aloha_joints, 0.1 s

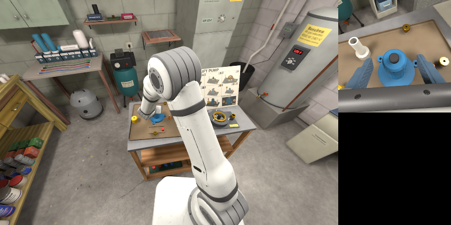R joints -39 33 118 -109 33 -37, 584 283 134, 76 -4 -65, -5 -100 0, 75. Torso joints 500. Base. Camera 1 154 730, 67 4 -74, 6 -100 0
[-0.688, 0.575, 2.065, -1.910, 0.575, -0.645, 0.68, 0.500, 0.000, 0.000, 0.000]

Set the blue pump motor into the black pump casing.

[-0.674, 0.641, 2.042, -1.998, 0.592, -0.558, 0.68, 0.500, 0.000, 0.000, 0.000]
